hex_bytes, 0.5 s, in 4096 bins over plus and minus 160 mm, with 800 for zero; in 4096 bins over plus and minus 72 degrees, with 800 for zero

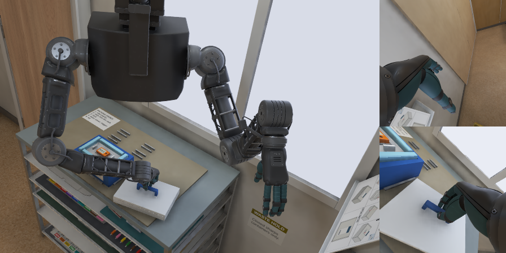R -63 1183 1095, 0 100 1, 34 -1 94, 12, tips 15 34 124, 24 60 125, 7 60 125, -10 40 63. L 272 704 651, 0 100 0, -9 0 100, 96, tips 15 12 123, 21 -106 124, 4 -106 125, -13 -107 122. Base. Camera 1270, 6 60 79, 99 -11 0

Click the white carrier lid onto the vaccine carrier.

807804588800800800FFF8008008008008008008008008008007FE7DE800800800800800800000800800800800800800800800800800800800800800800
